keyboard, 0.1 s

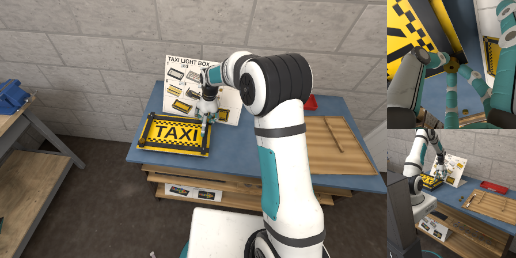R 67 709 590, 0 100 0, 100 0 6, 21, tips 0 -18 146, 90 -29 145, 11 15 146, -10 15 146, -90 -29 145. Base. Head 8 53. Camera 796, 0 80 60, 100 0 0

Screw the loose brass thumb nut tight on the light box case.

> a1 q9 x1 thumb 0 -3 0 middle 3 2 1 ring -2 4 1
